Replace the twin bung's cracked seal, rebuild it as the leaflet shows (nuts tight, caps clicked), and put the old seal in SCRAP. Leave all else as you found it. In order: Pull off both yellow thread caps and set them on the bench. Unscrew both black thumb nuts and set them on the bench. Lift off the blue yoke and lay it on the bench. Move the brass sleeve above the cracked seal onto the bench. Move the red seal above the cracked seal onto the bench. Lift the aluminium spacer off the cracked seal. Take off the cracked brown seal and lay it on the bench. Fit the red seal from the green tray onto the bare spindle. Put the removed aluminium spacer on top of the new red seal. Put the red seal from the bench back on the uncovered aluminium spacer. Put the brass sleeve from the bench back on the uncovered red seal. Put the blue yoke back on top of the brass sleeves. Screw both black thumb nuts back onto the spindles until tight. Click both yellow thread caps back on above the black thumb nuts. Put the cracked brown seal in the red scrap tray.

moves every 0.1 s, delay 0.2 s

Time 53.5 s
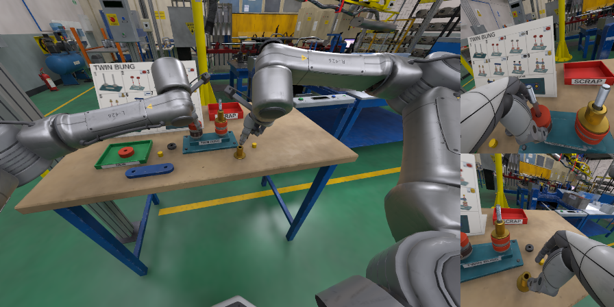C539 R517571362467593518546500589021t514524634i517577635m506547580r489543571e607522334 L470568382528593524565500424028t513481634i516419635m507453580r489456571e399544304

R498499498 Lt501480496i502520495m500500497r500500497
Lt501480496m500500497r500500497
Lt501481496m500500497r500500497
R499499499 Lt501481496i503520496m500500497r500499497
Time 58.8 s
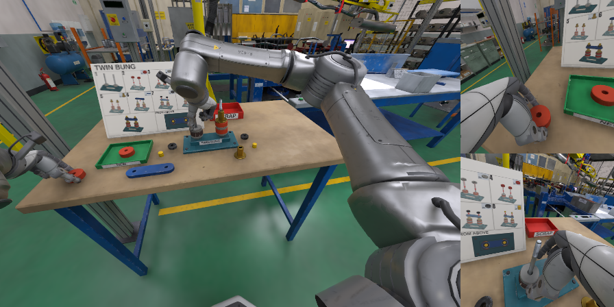C539 R473568382467593518546500589037t513514634i516588635m506547580r489543571e564523349 L380588335523593529579499439029t513481633i517421636m507451567r489454560e350547223

R499505500t500501500i500495500 Lt500501500
Rt500501500i500495500 L501496499t499505500i500496500m500500501r500500501
Rt501502500i500495500 L500492497t498509500i500491500m500501506r500502505
Rt501503500i500495500 L498485495i500491500r500503507
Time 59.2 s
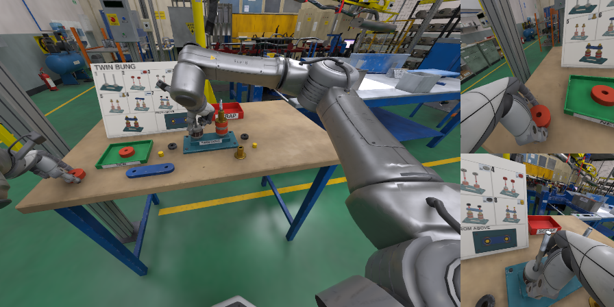C539 R471572383467593518546500589033t513516634i517582635m506547580r489543571e563526350 L380588335523593529579499439031t513482634i516418636m507451568r489454560e350547223

Rt501504500i500496500 L497478494t500503500i500495500m500500506r500503507
Rt501504500i500499500 L497474494m500500506r500501506
Rt501504500i500501500 L498474496m500500506r500500504
Ri500496499 L500480498m500501505
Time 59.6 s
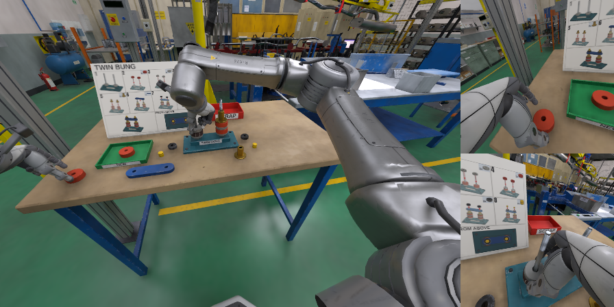C539 R471572383467593518546500589028t513519634i517578636m506547580r489543571e563526350 L379581333523593530579500439042t512489634i516410636m507452574r489457567e351543220

Rt501510498i501487497m500500497r500500498 L501490499r500500501
Rt501517496i502479495r500500497 Lr500500501
Rt501519496i502480495m500500496r500500497
Rt501520496i502480495m500500497r500500497
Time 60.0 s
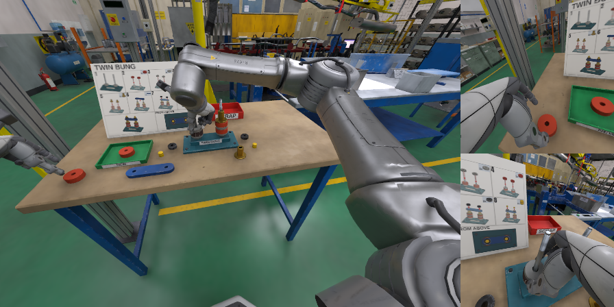C539 R471572383467593518546500589025t514520634i517576635m507547578r489543569e563526350 L378575332523593530579500439041t512489634i516410636m507453580r489457571e351539219

Rt501520496m500500497r500500497 L501498499
R501497499t501520496m500500497r500500497 L503498500t500503500i500497500
R501487499t501520496m500500497r500501497 L512498505500501500500
R501475499t501520496m500500497r500501497 L523497511500502500500
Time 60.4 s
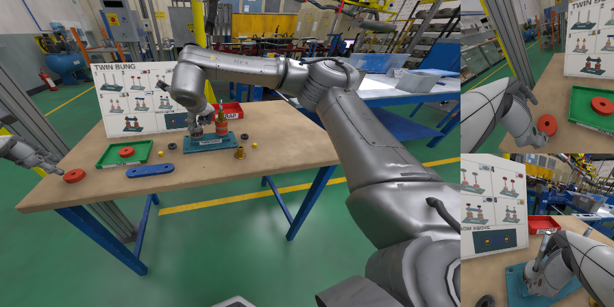C539 R471572383467593518546500589024t514521634i516576635m507547574r489543566e563526350 L379575333523593530579500439041t512489634i516409636m507453580r489457571e351539220

R502465499t501520496m500500497r500501497 L532496516500502500500
R502460499t501520496m500500497r500501497 L537496519500502500500e503512542
R501456499t501520496m500500497 L540497520500503501500
R501455499t501520496m500501498r500501499 L542496520500503501500
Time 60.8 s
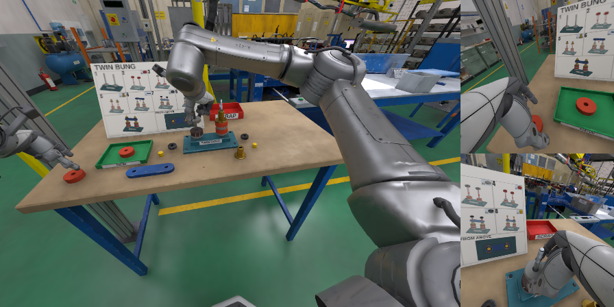C539 R471561383467593518546500589024t514521634i516576635m507547571r489545562e563521348 L389574338524593529578499437045t512491634i516407636m507453580r489457571e351543228

R503456499t501520496m500501498r500502499 L542496520500503500500
R508459500t501520496 L541496521500503499500
R523470504t501520496 L541496521501503500500
R540484508t501520496 L542495521501503500500e519503543
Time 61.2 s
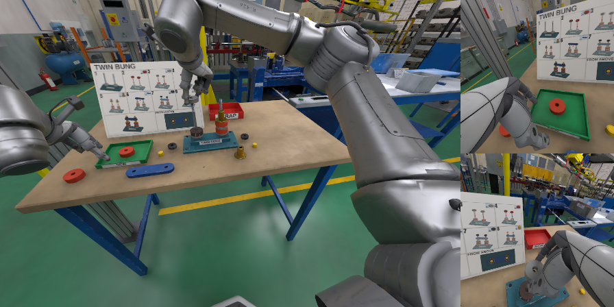C539 R472542383467593517546500589025t514521634i516576635m507548568r489546560e562512345 L406573347525593528575500434045t512491634i516407636m507453580r489457571e355547248

R550495510t500520496 L543496521500503500500
R552499510t500520496 L542496521500502500500
R551499510t500520496 L541496520500503500500
R551499510t500520496 L540496520501503500500
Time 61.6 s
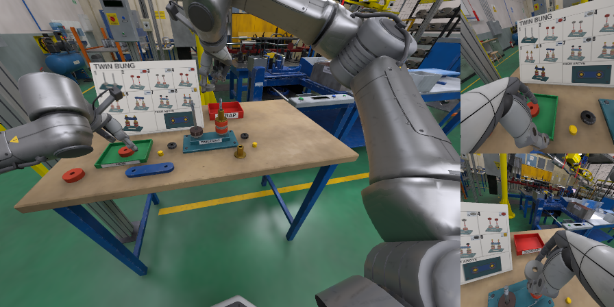C539 R489536386467593518546500589025t514521634i516576635m507548567r489547560e574510342 L424571357526593527572500431045t512491634i516407636m507453580r489457571e362548267

R551499510t500520496 L540496520501503500500
R551500510t500520496 L540495520e528498533
R550499509t500520496 L540496520500502500500e530495531
R550499509t500520496 L540496520501503500500e532497529
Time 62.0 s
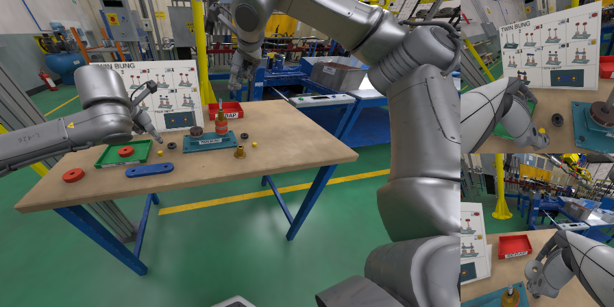C539 R511536391467593518546500589025t514521634i516576635m507548567r489547560e594513337 L441570366527593526569500428045t512491634i516407636m507453580r489457571e374549283

R550500510t500520496 L539496519501503500500e530498526
R548499510t500520496 L536496519501503500500
R542498508t500520496 L532496516
R533499505t500520496 L526498512501502499500
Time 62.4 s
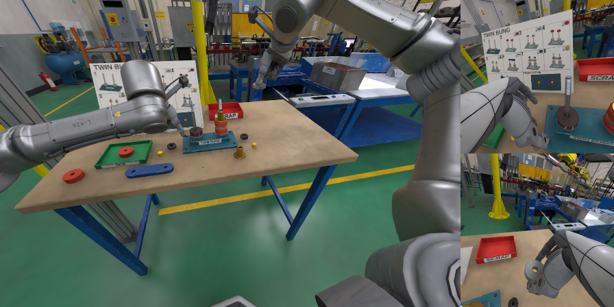C539 R533537396467593517546500589025t514521634i516576635m507548567r489547560e610516329 L459569375528593524566500425045t512491634i516407636m507453580r489457571e387547296

R518499502t499520496 L513498506
R505499500t499520496 L503499501
Rt499520496
Rt499520496
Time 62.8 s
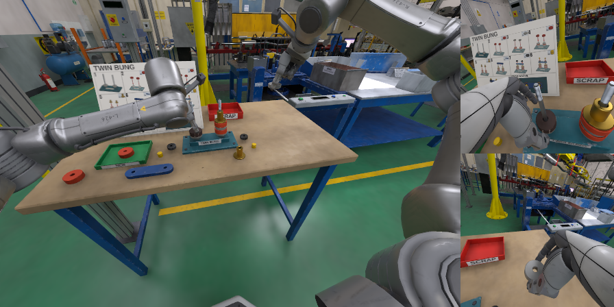C539 R544537399467593517546500589025t514521634i516576635m507548567r489547560e619518322 L467568380529593524564500423045t512491634i516407636m507453580r489457571e396547302

Rt499520496
Rt499520496
R499498498t499520496
R498498498t499520496
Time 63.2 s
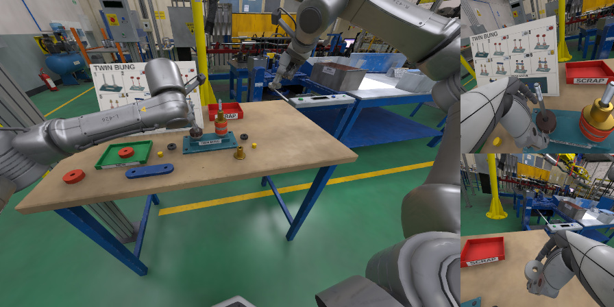C539 R544537399467593518546500589025t514521634i516576635m507548567r489547560e619518322 L468569380529593524564500423045t512491634i516407636m507453580r489457571e396547302

Rt499520496
Rt499520495
Rt499520495
Rt499520496
Rt498520496 L500503500t501497500i500503500
Rt498520496 L503510502t501496500i500504500
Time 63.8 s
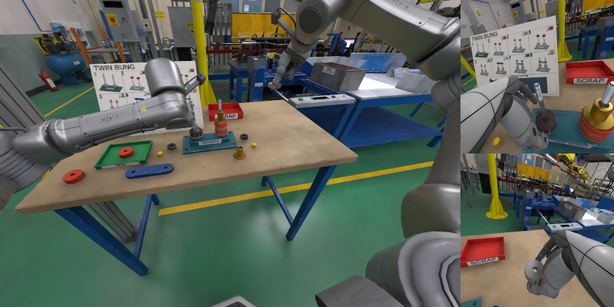C539 R544537399467593518546500589025t514521634i516576635m507548567r489547560e619518322 L468569380529593524564500423045t512491634i516407636m507453580r489457571e396547302

R499499498t498520496 L504516503i500504500
Rt498520496 L504517503t501496501i500504500
Rt498520496 L503512502i500505500
Rt498520496 L502504500t501497500
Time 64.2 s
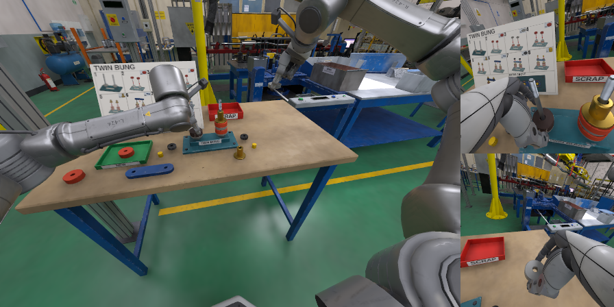C539 R544537399467593518546500589025t514521634i516576635m507548567r489547560e619518322 L469574382529593524564500423039t512488634i516411636m507453580r489457571e398551303

Rt498520496 L500500499500500500500t500499500i500505500
Rt498520496 Lt500499500i500505500
Rt498520496 Lt500499500i500505500
Rt498520496 Lt501498500i500506500
